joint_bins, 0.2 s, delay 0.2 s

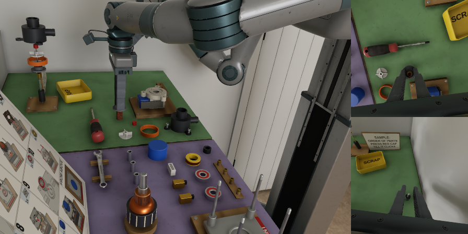R joints 9 1 33 125 8 -95 164, 544 -462 107, 62 -16 -77, -25 -97 0, 22. L joints 70 -3 -93 68 72 -81 73, 604 -124 54, 0 0 -100, 0 -100 0, 23. Torso joints 870. Base. Camera 734 712 484, -31 -82 -48, -95 30 10

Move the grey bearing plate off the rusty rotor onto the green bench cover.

128 128 128 128 128 129 128 43 132 129 128 131 132 127 130 0 129 128 128 128
